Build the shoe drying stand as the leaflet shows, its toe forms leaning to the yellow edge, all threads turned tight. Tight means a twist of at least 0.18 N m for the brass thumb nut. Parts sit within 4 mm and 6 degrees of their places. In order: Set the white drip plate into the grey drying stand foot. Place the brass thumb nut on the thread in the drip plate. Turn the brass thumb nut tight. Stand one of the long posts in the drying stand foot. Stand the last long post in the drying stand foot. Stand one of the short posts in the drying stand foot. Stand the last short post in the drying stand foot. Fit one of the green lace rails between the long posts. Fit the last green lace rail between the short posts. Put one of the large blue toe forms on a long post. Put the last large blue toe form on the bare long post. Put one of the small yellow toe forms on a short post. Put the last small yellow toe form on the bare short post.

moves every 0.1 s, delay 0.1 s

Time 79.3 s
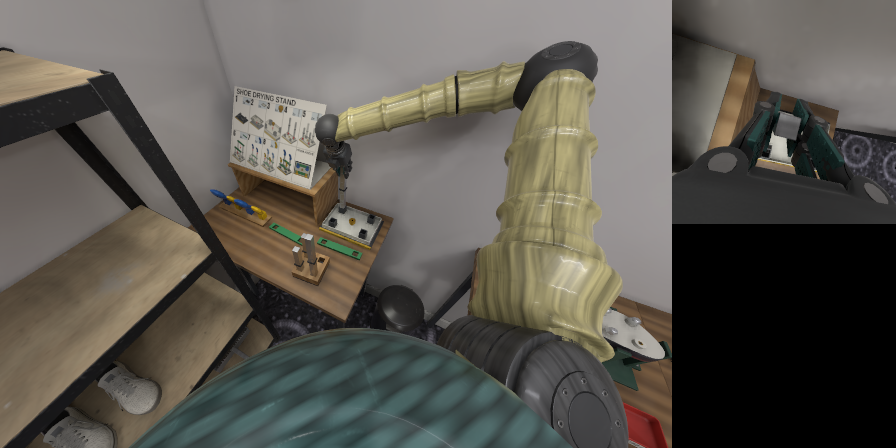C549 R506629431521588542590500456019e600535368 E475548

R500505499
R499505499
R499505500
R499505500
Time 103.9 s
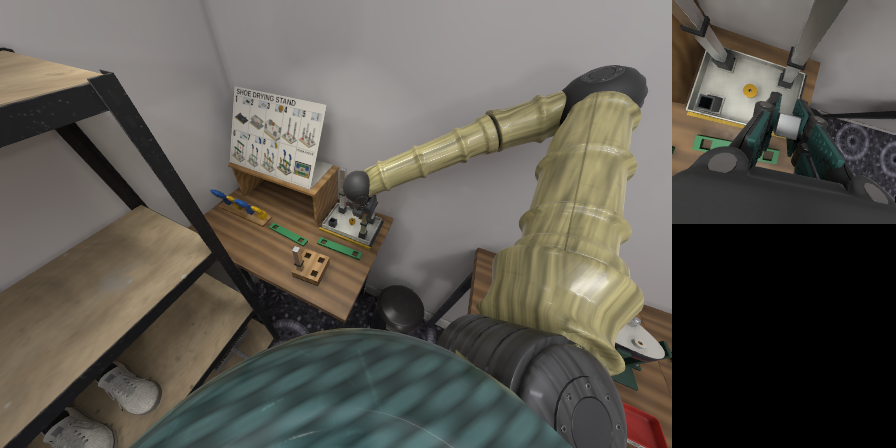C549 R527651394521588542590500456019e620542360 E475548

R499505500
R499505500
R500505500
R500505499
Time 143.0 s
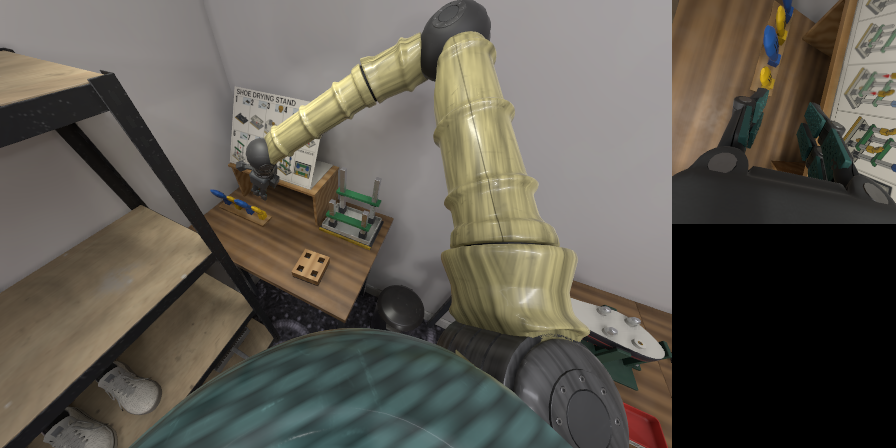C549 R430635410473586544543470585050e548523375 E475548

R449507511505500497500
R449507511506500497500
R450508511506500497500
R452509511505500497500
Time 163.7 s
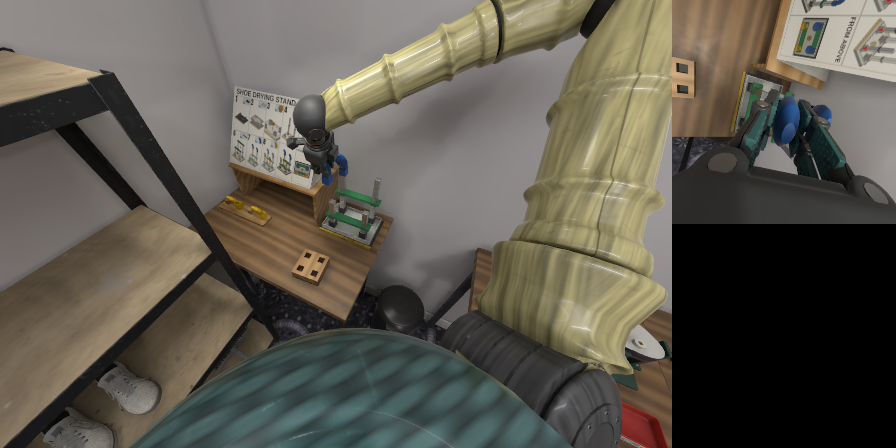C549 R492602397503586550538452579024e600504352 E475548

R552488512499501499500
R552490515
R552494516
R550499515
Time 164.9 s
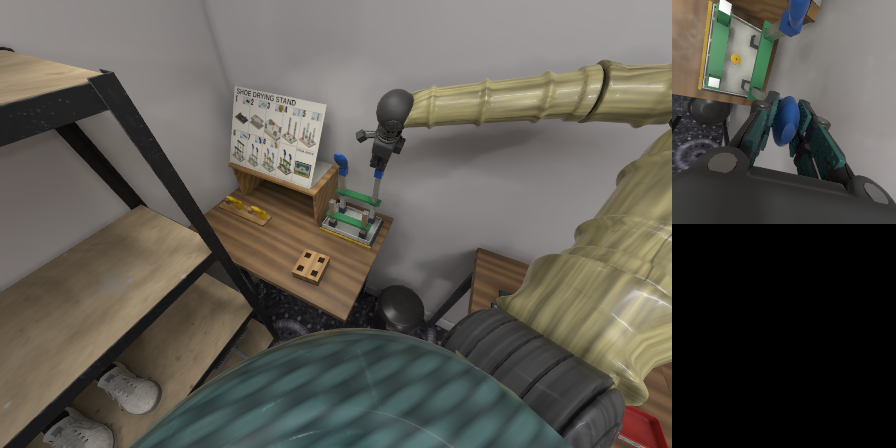C549 R535604409503587550538453580024e642531335 E475548

hold
hold
hold
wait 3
R498499499
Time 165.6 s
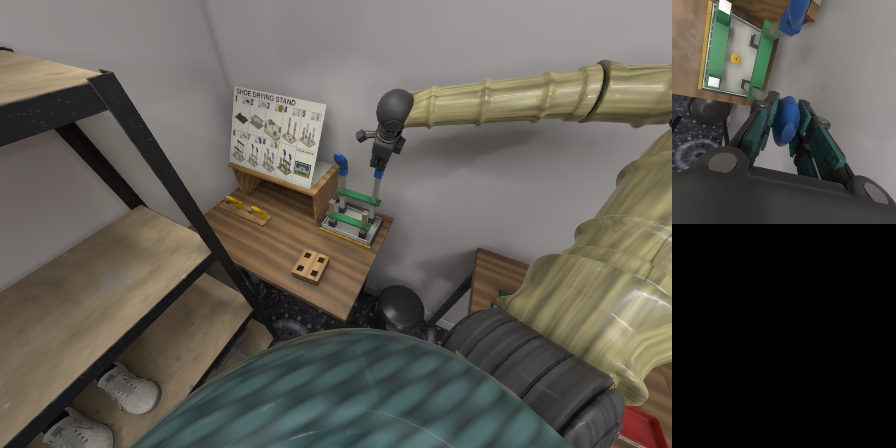C549 R535604409503587550538453580024e642531335 E475548

hold
hold
R500500500
R500501499500500499500
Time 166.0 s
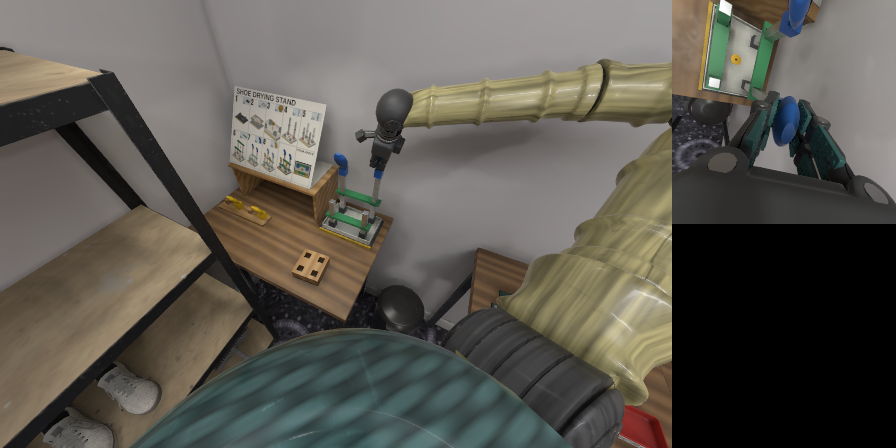C549 R535604409503587550538453580024e642530335 E475548

R500502499
R499504499501499498500
R499505499
R499505499
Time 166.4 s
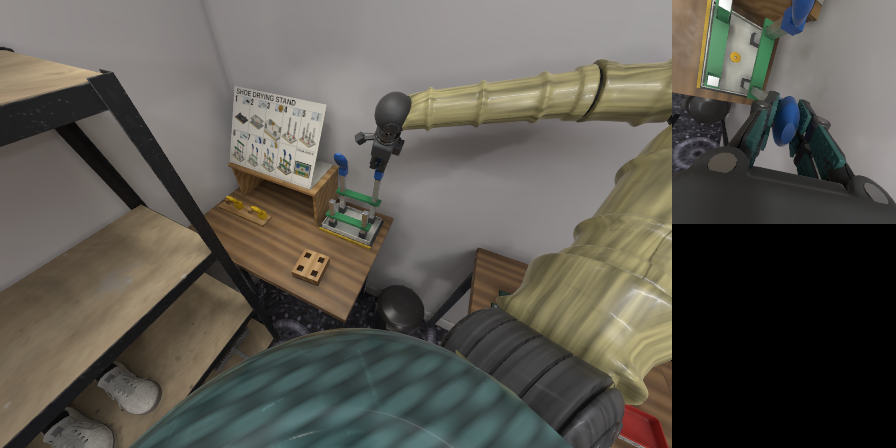C549 R535605408504586550537452580024e641530335 E475548

R499505499
R500505499
R500505499
R499505499
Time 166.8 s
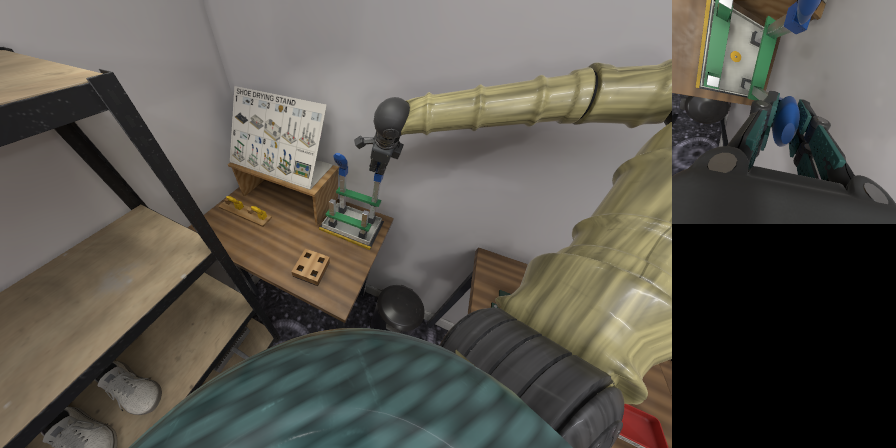C549 R535608408504586550537452580024e641530336 E475548

R499505499
R499505499
R499505499
R499505500
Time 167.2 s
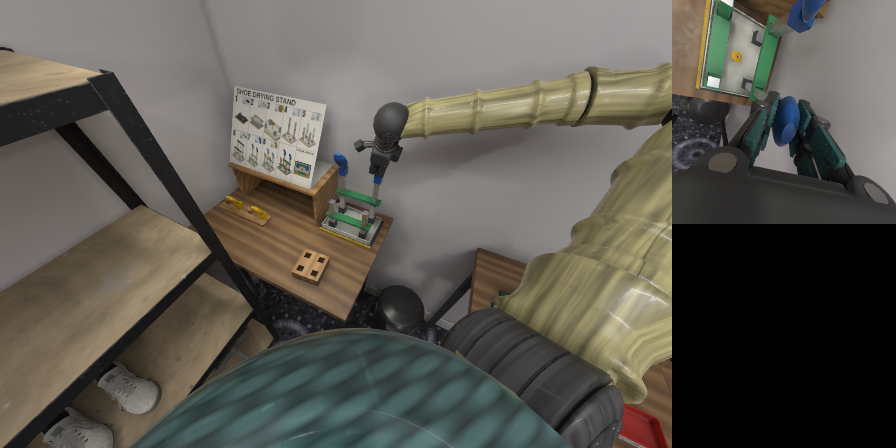C549 R535610408504586550537452580024e641531337 E475548

R499505500
R500505500
R500505499
hold
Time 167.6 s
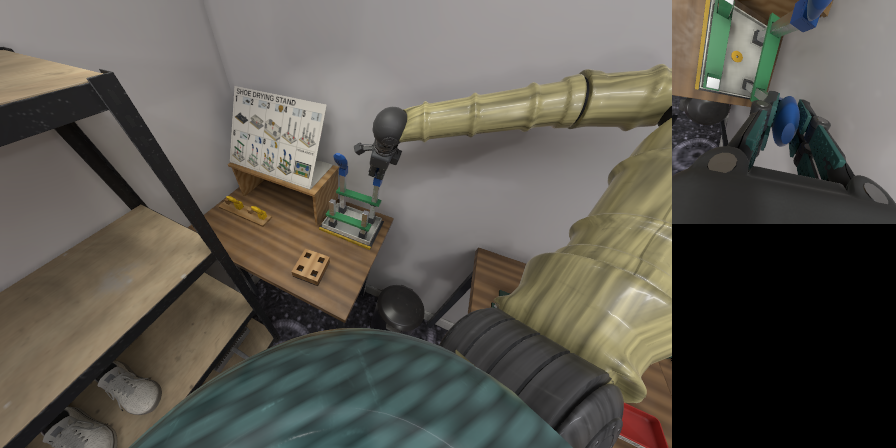C549 R535613408504586550537452580024e640531337 E475548

R499501499
Re500503501
hold
R500500500500500500500
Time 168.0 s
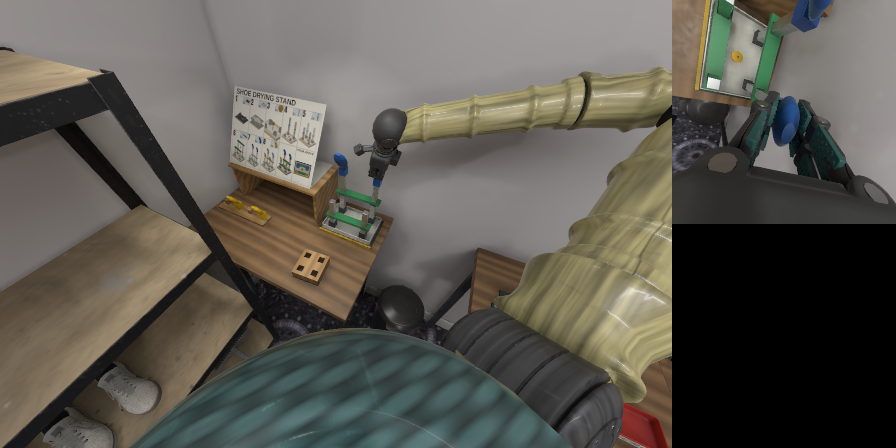C549 R535613408504586551537452579024e641532338 E475548

hold
hold
hold
hold
R499500500500500500520
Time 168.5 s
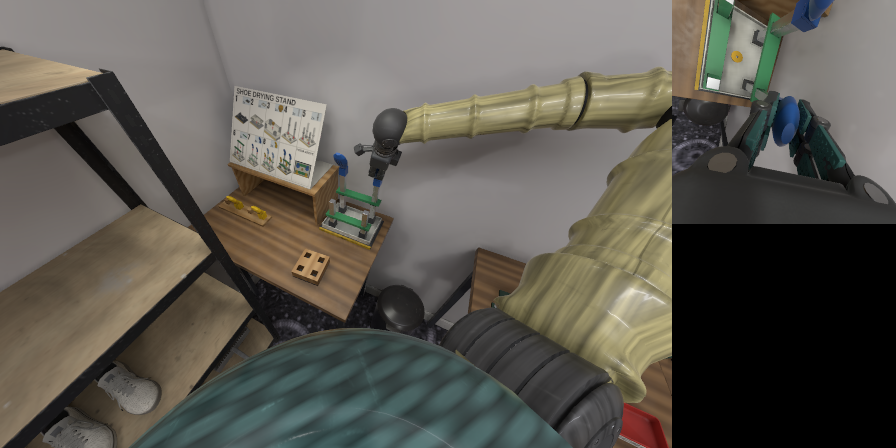C549 R535613408504586551537451579024e641532338 E475548

hold
hold
hold
hold
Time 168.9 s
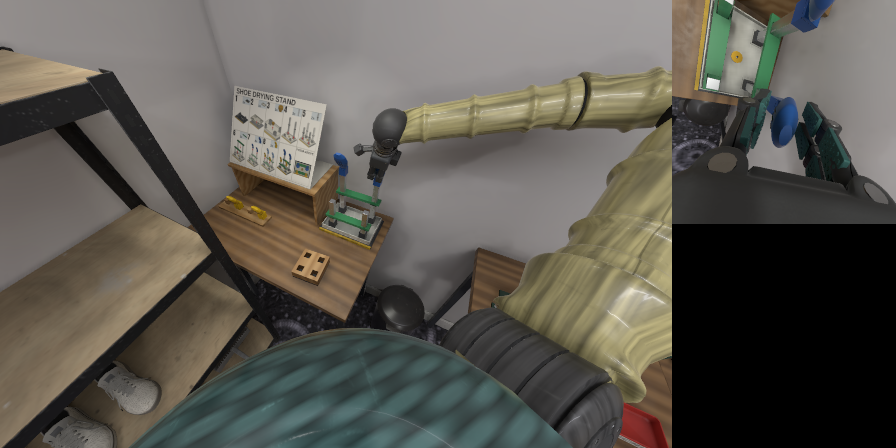C549 R534613408504586551537452579044e641532338 E475548

hold
R499491494
R499481488
R498474484
R495471483
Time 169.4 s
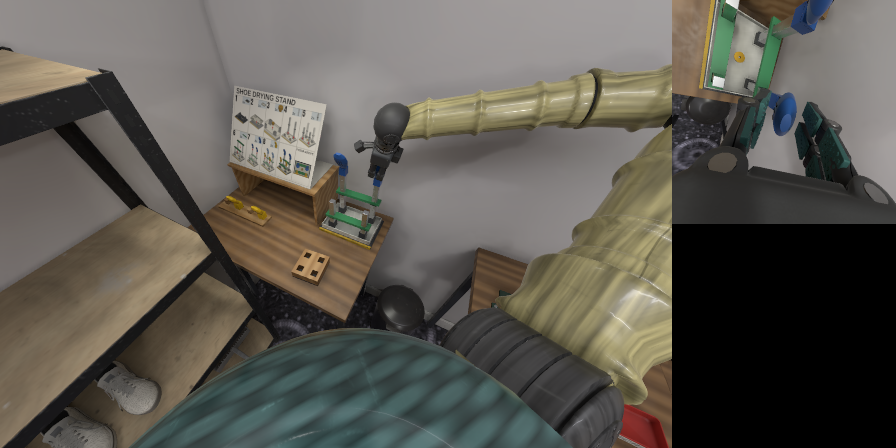C549 R534608405504586551537451579044e642532336 E475548

R483474482
R471481483
R458492487
R450502491499500500500
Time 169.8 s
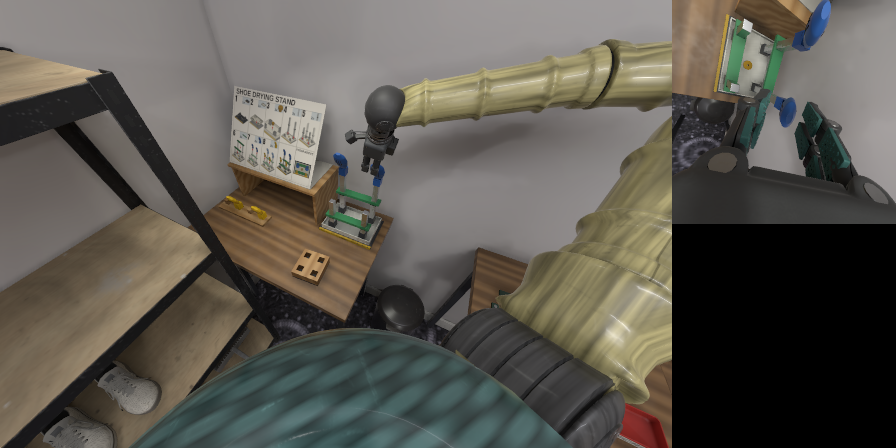C549 R525598398504586551537451579044e638523335 E475548

R448510495
R448515498
R449518501
R450520503500500501500e445492529
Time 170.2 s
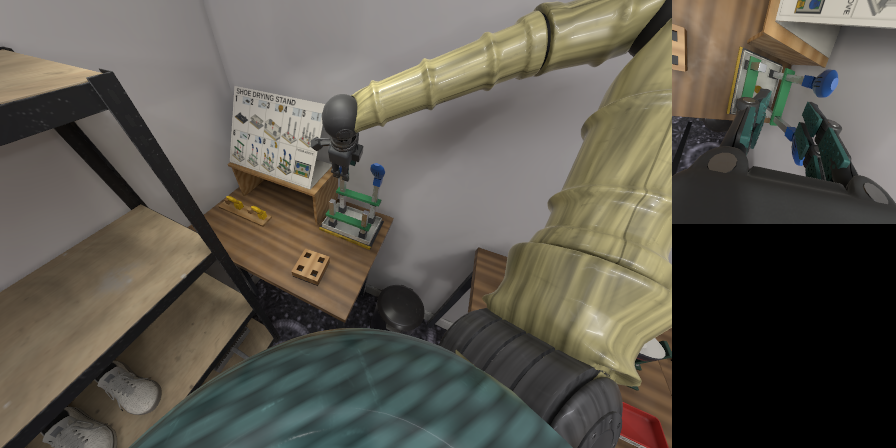C549 R503603395505586550537452580044e613508346 E475548

R451522504
R453524505
R454524506500500501500
R453525507
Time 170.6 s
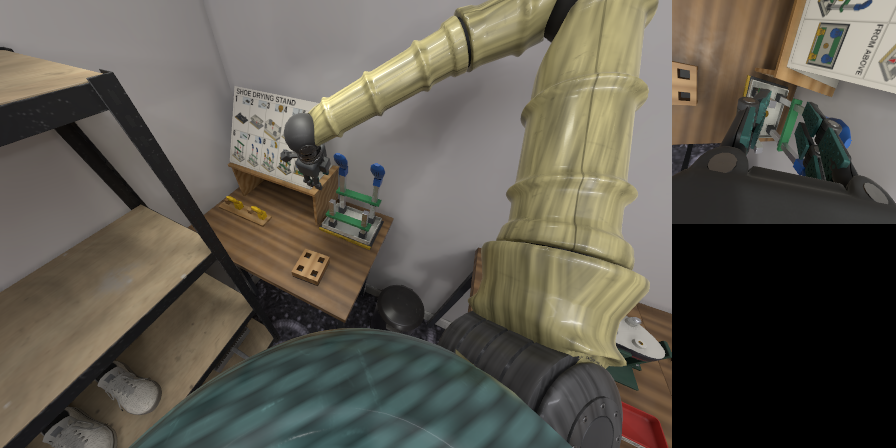C549 R482613397505587550537452580044e587506358 E475548

R453525508
R453526508
R454526508500500502500
R455525508
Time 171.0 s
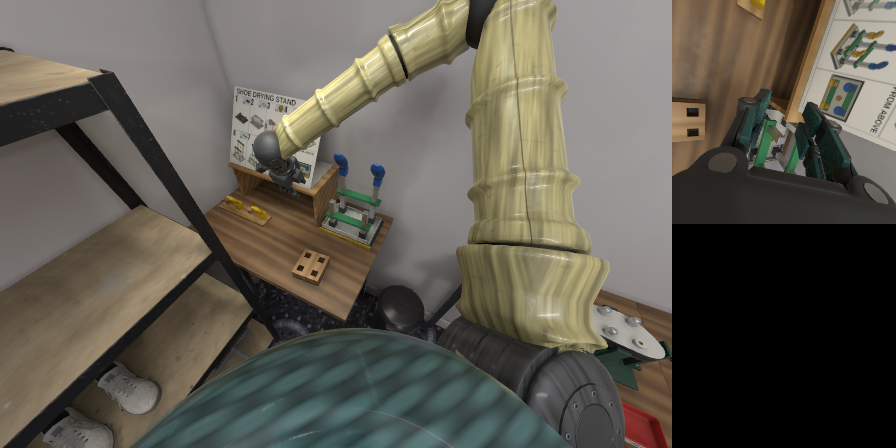C549 R461625399505587549538453580044e563509366 E475548

R455525508
R454526508
R453525508
R453525508
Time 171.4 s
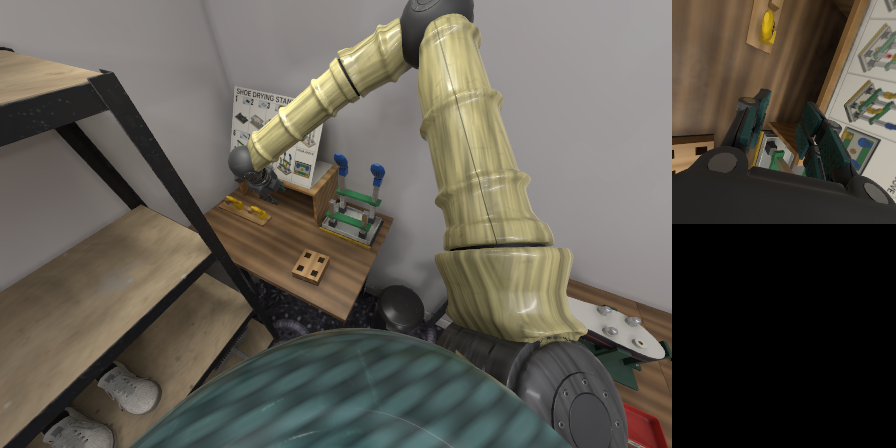C549 R441636402504587549538454580044e541517371 E475548

R454526508
R457526509500500501500
R462528511
R469529512
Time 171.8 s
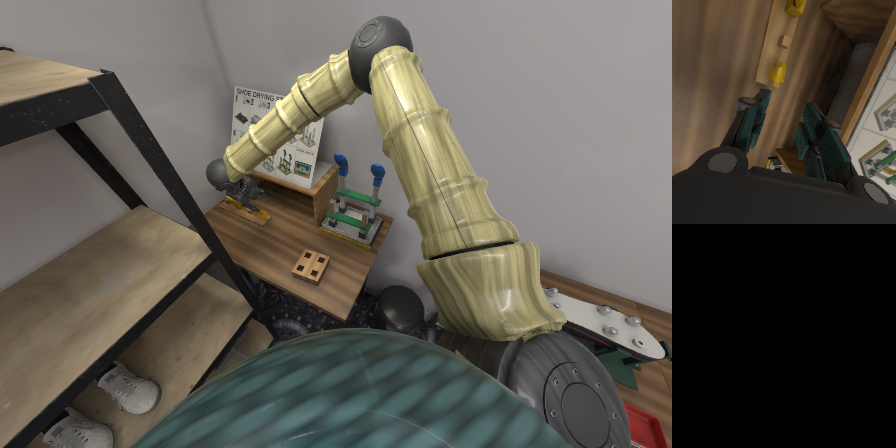C549 R421648405504588548539454580044e520528373 E475548

R481525512
R492519511
R499509508
hold
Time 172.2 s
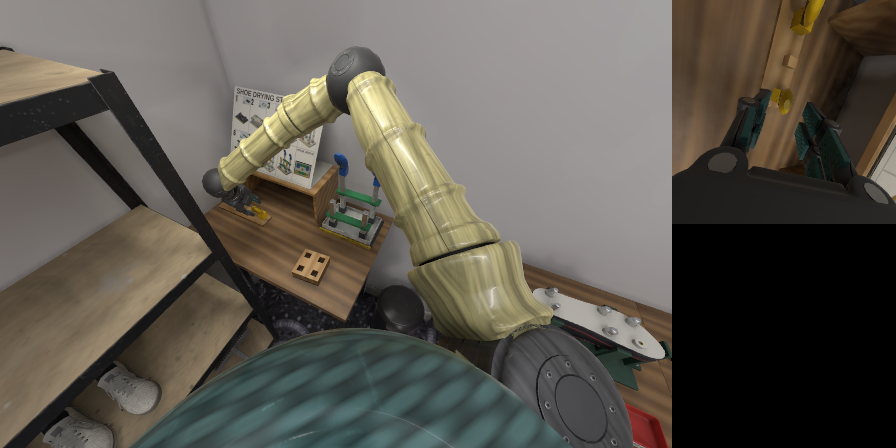C549 R414658409504587548539454580044e510538374 E475548

hold
R500500500
hold
hold
hold
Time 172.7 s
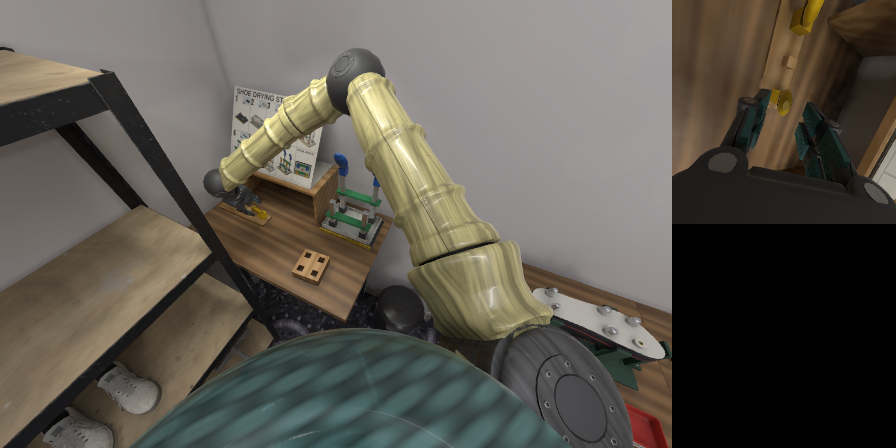C549 R413658410503587549539454580044e510539374 E475548

hold
R500508504501500501500
R501516509
R501521512
R501522513
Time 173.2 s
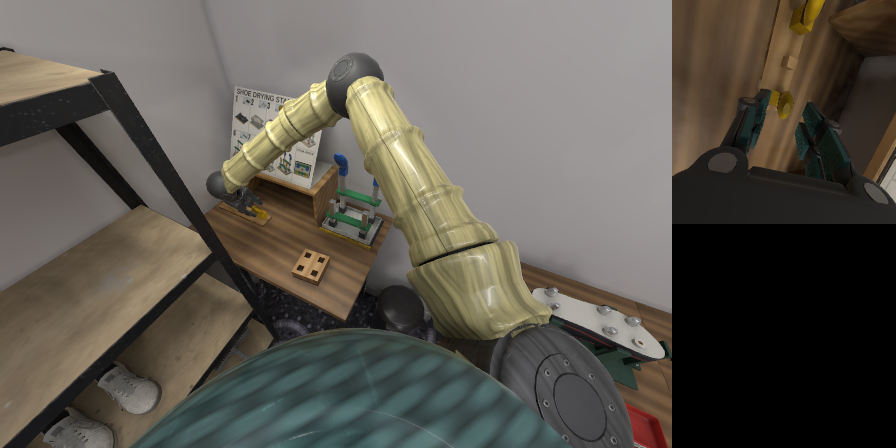C549 R414661412503587549539454580044e509541375 E475548

R501520510
R500513508
R500507504
hold
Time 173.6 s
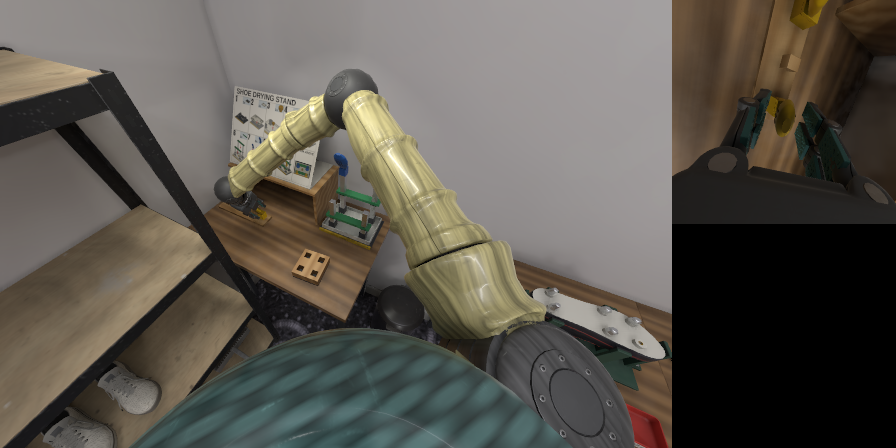C549 R414670417503587549539454580044e508548376 E475548

hold
R500499500500500500465
hold
hold
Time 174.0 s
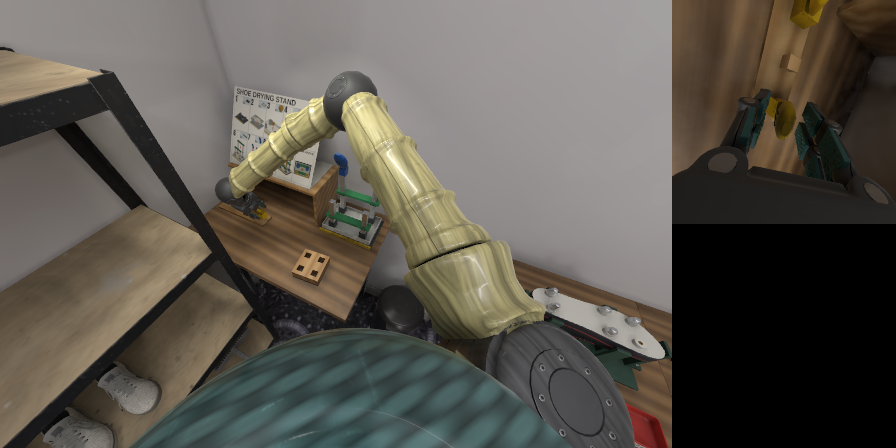C549 R414670417503587549539454580044e508548376 E475548

hold
hold
hold
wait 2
R500489499
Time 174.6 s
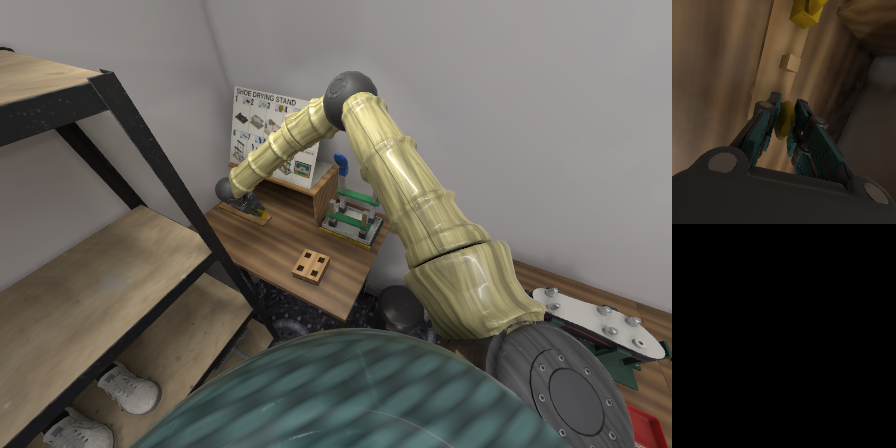C549 R414670417503587549539454580019e508548376 E475548

R500478499
R502469499e512483499
R506466498
R518463496500500500500
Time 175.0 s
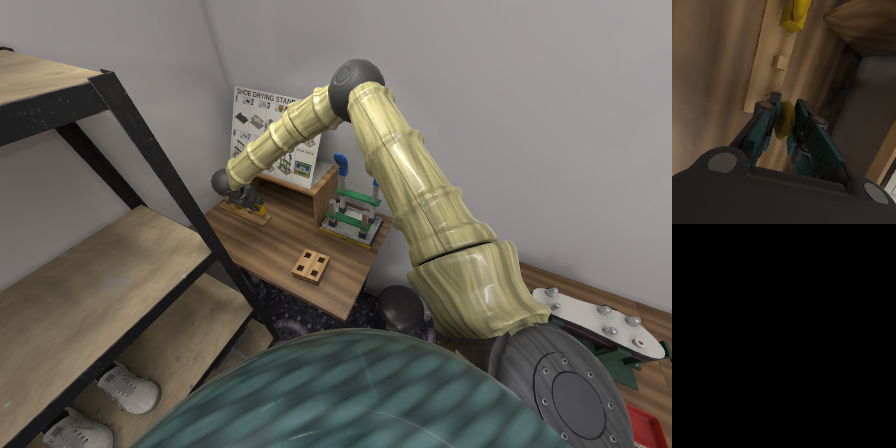C549 R415660417502587549539454580019e511543376 E475548

R529460493
R537461490
R542465489
R543469488
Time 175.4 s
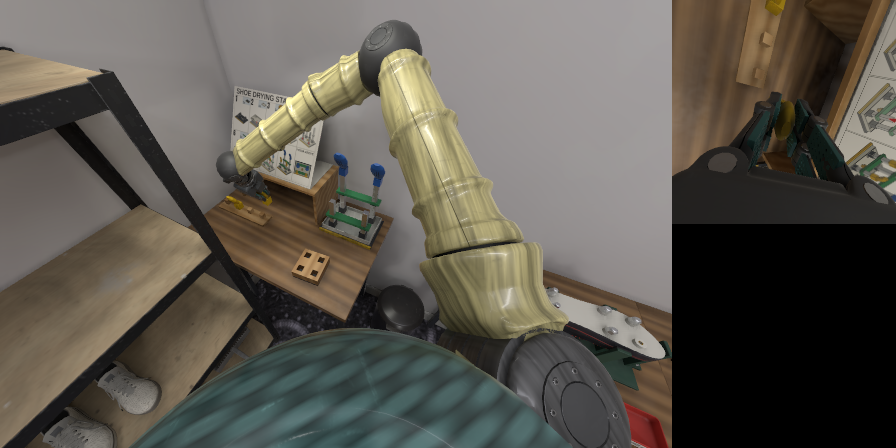C549 R428643414502587550539454579019e525529375 E475548

R544470487
R545470486500500499500
R545472486
R547474486
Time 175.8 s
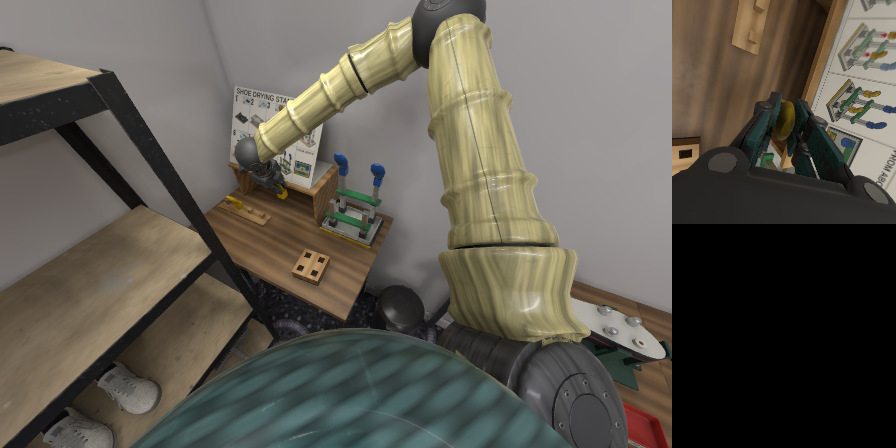C549 R447630408501586550539453579019e545517372 E475548

R548477488499500499500
R551482491
R553488493e556497488
R555496497
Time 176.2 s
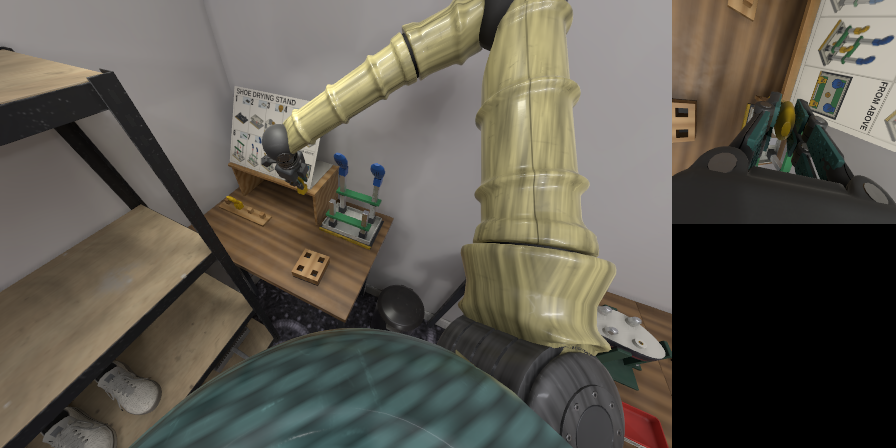C549 R469620404501587550538453580019e568510366 E475548

R553504500500500499500
R544513501
R532519501
R517521501
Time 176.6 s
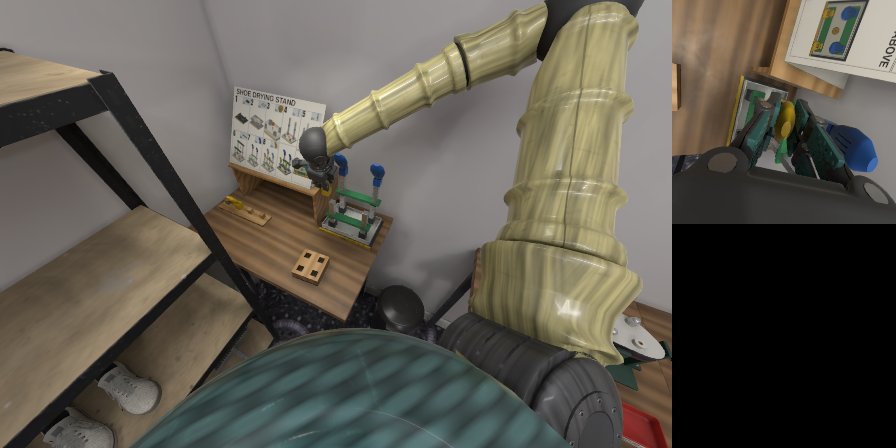C549 R490624404501587550538453580019e591513362 E475548

R506517500
R501509499
hold
hold
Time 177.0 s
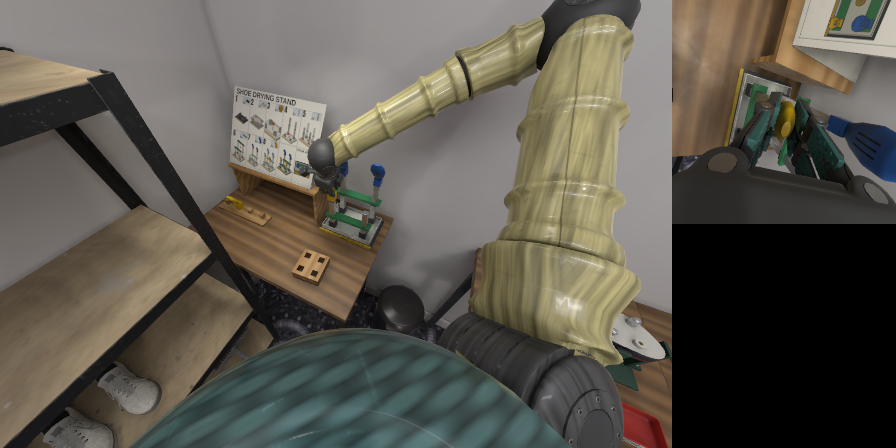C549 R493629404502587550538453580019e594516362 E475548

hold
R499500500
hold
hold
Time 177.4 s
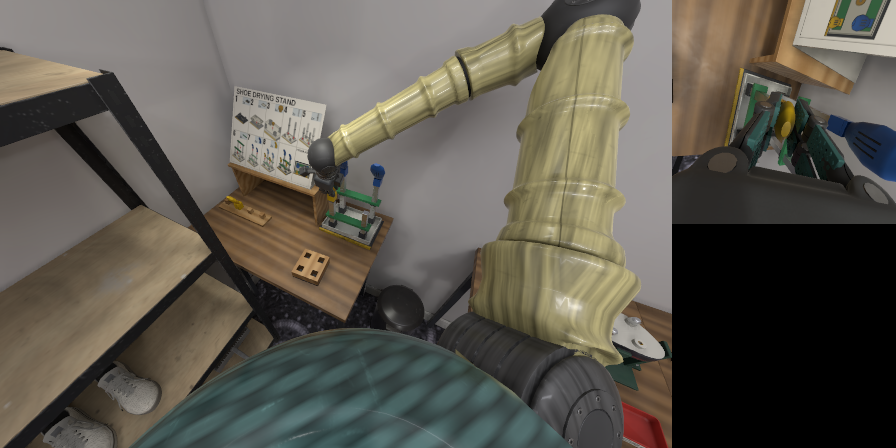C549 R493629404502587550538453580019e594516362 E475548

hold
R500501500
R500503500
R500504500
R500505500
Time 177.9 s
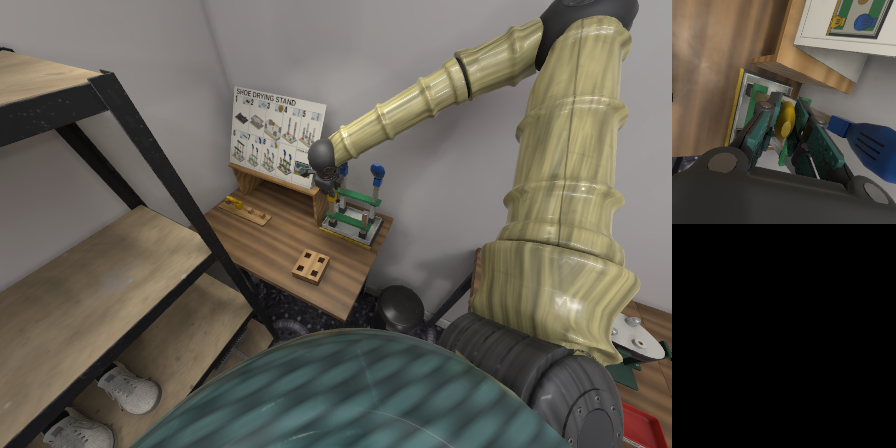C549 R493630404502587550538453580019e594517363 E475548

R500506500
R500506500
R500505500
R499505500
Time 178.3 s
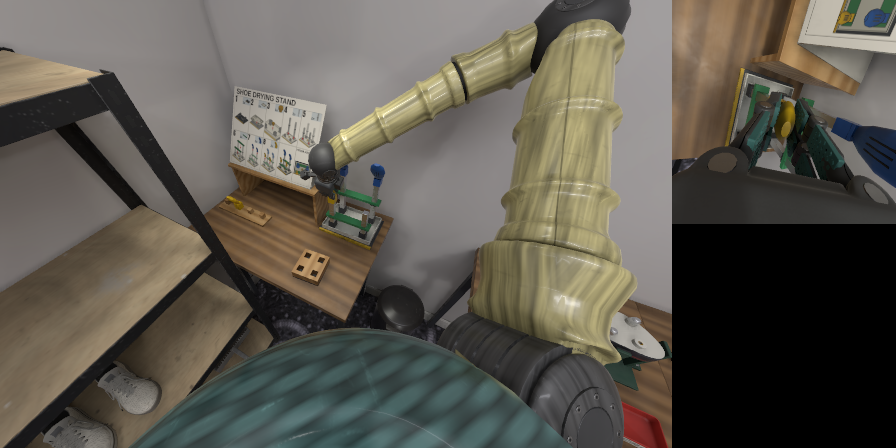C549 R494633404502587550538453580019e593518364 E475548

R499505499
R500505499
R500505500
R500505500
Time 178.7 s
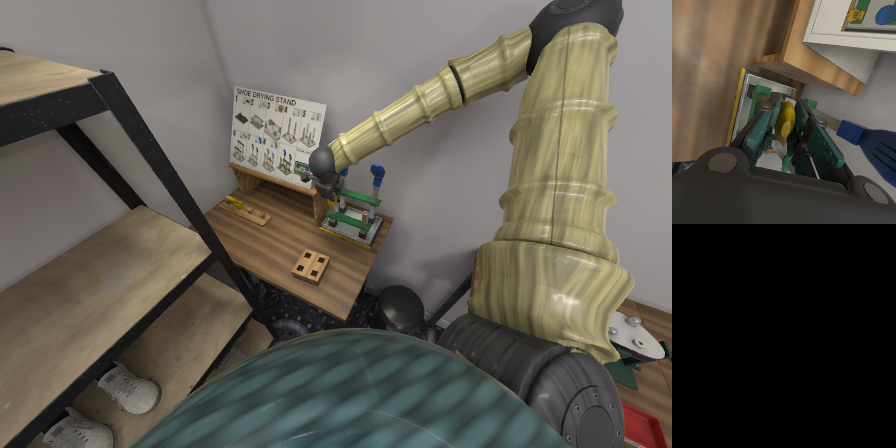C549 R493635404502587550538453580019e592519365 E475548

R500505500
R500505499
R499505499
R499505500
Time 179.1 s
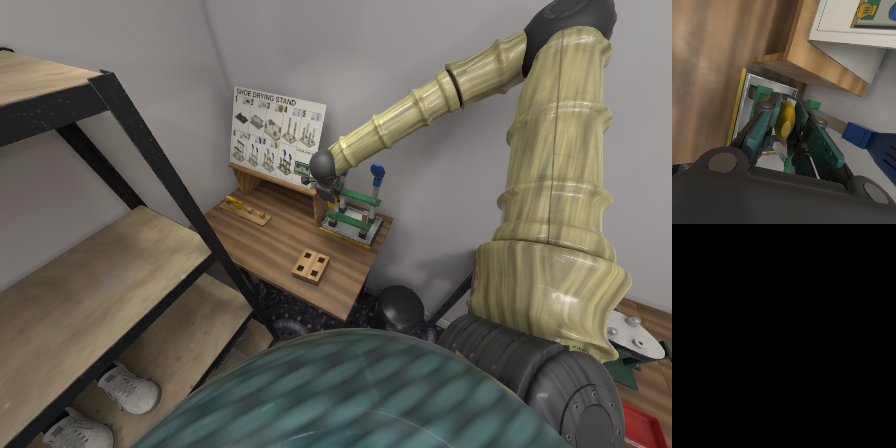C549 R494638404502587550538453580019e591520365 E475548

R500504500
hold
R500500500
hold
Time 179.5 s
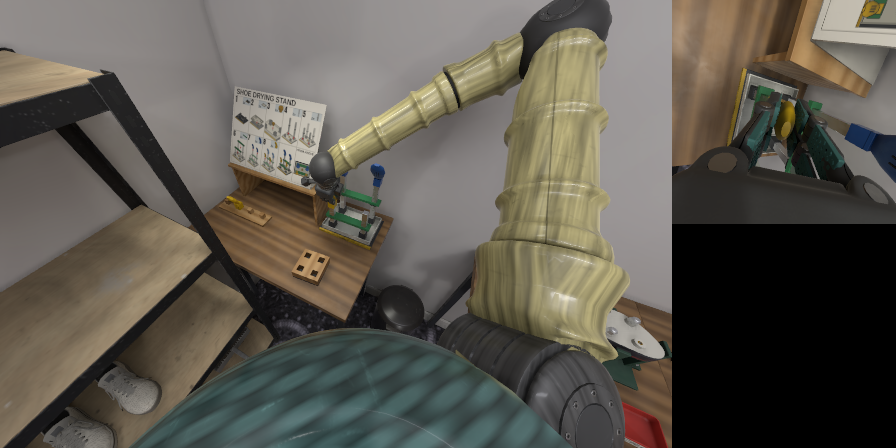C549 R493639404502586550538453580019e591521366 E475548

hold
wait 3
R500500500499501500520
hold
R499500500500500500500
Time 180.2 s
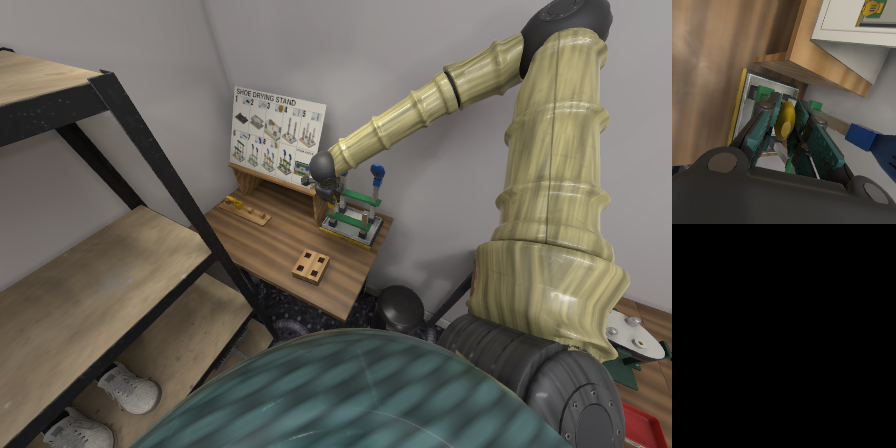C549 R493639404502587549539454580023e591520366 E475548

hold
R500499499
hold
hold
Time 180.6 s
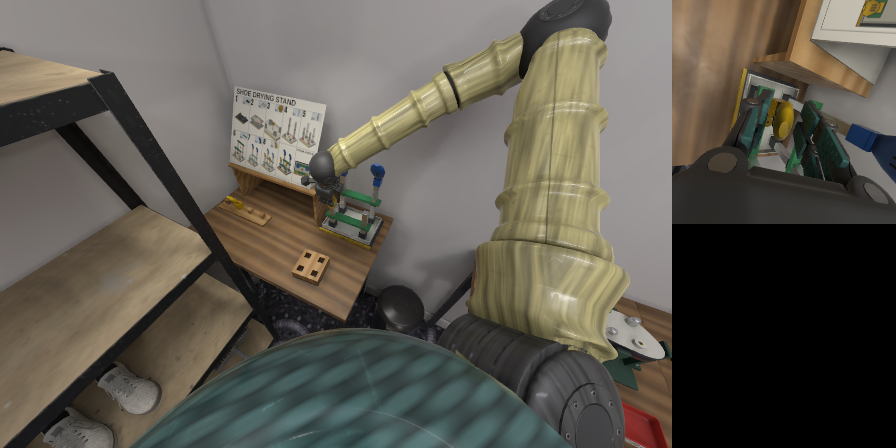C549 R493639404502587549539454580039e591520366 E475548

hold
R499490494
R498479488
R495471484500501500500
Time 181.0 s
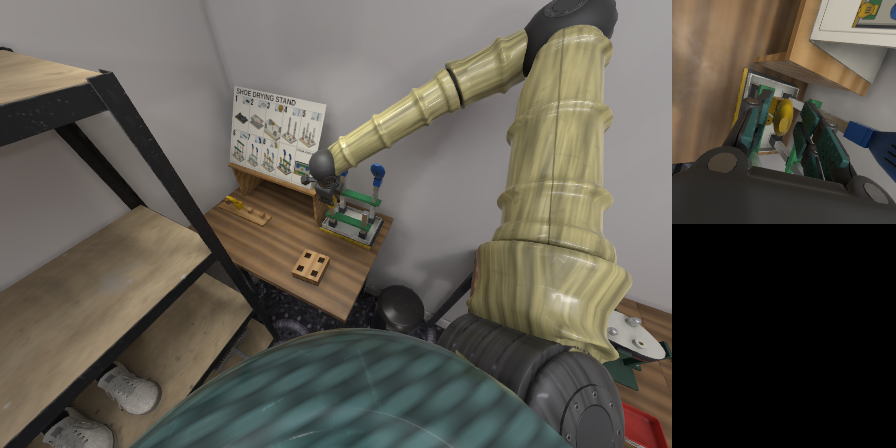C549 R493636402502587549539454580039e591520365 E475548

R489470484500503501500
R473475491501507503500
R457482499501511504500
R448492505501514505500
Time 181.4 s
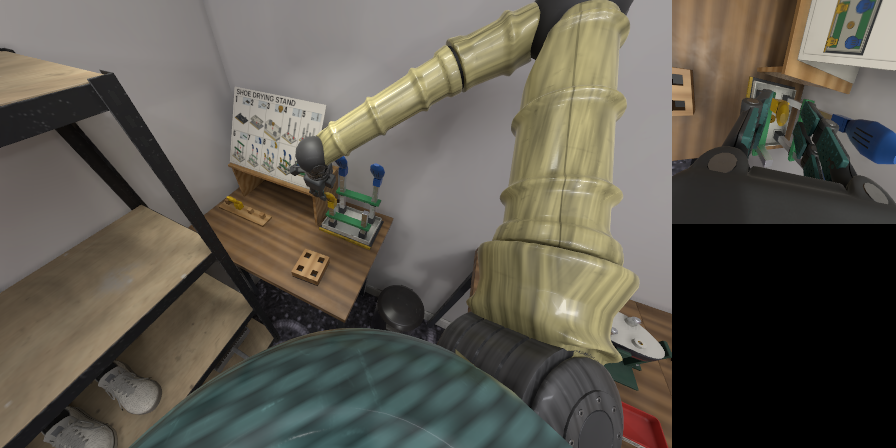C549 R485624397503586550546454576039e588512362 E475548

R445498509502515506517
R448504510502516507500
R451508510502517508500
R453510511502517508500
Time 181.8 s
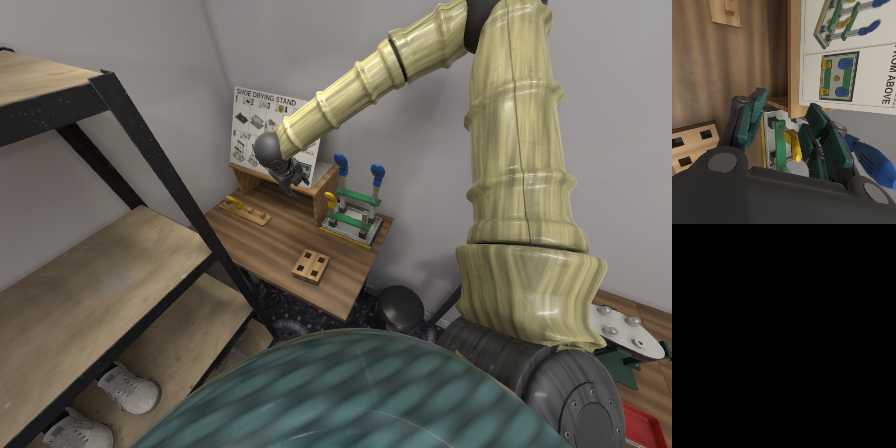C549 R462624401508586550567458561056e563511368 E475548

R455511511502517508500
R457512510502517507500
R459513510502517507500
R459514510502517508500e460521506
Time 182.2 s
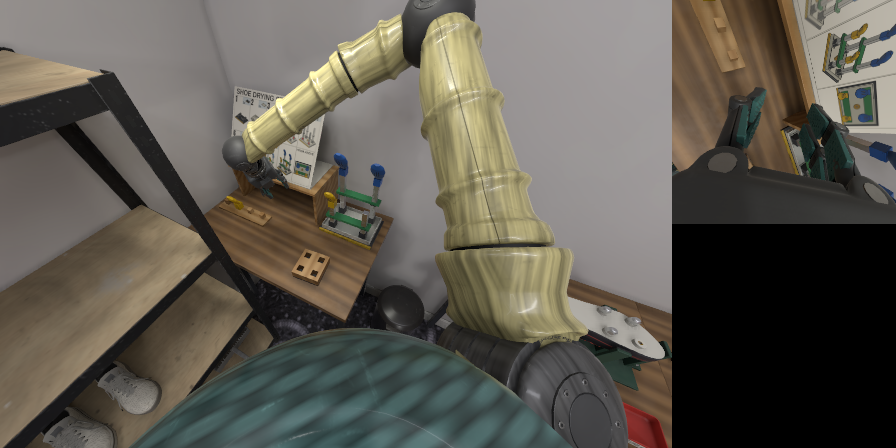C549 R442629405512586549585465540056e541517371 E475548

R460514510502517508500e461522505
R460513511502517508500e461522503
R460513511502517508500
R460513511503517507500
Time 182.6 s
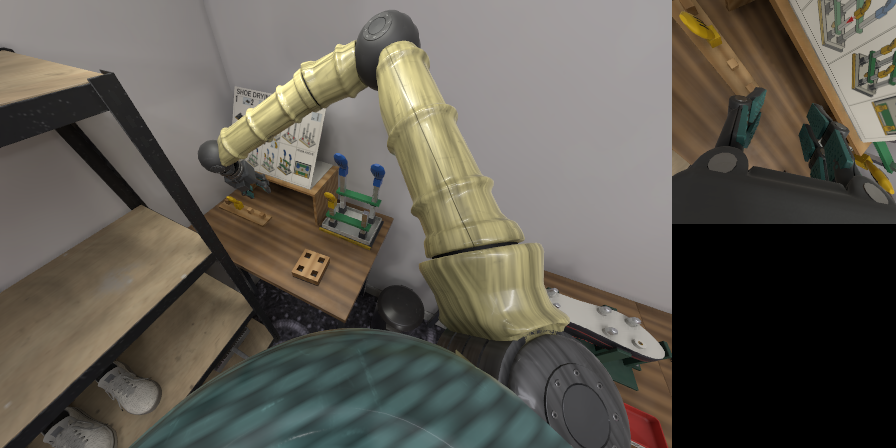C549 R424636410515587547596475514056e523526373 E475548

R461512511503516507500
R462511511502515507500
R463511511502514507500
R465510511502513506500
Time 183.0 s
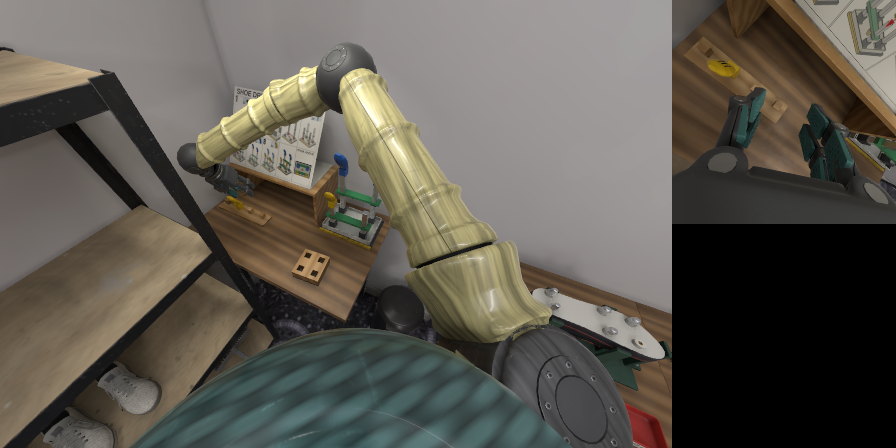C549 R407641414518587545598485489056e505536372 E475548

R467510510502512505500
R468509511502511505500
R470510511502509505500
R473511511502508504500
